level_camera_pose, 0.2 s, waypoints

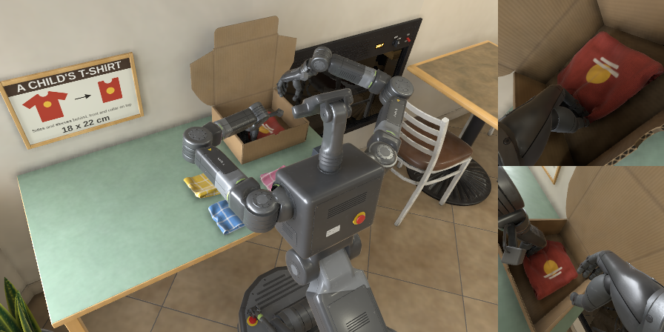R 203 955 1360, 0 100 0, -87 0 50, 40, tips 14 19 124, 21 74 125, 4 74 125, -13 75 122, -28 77 109. L 61 1132 1259, 6 99 -16, 37 -17 -91, 0, tips 15 -36 126, 22 -49 125, 4 -50 126, -12 -47 122, -28 -49 110. Base. Camera 1157, 3 71 70, 100 -4 0
R551739590500600500413500550040t500500500i500500500m500500500r500500500l500500500 L515783565506599484537483409000t500500500i500500500m500500500r500500500l500500500 B500500500

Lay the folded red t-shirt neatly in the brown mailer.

Rm500499500l500499500 L515783565507599485537483409000t501479494i498506498m500505497r500499500l500499500 B500499500
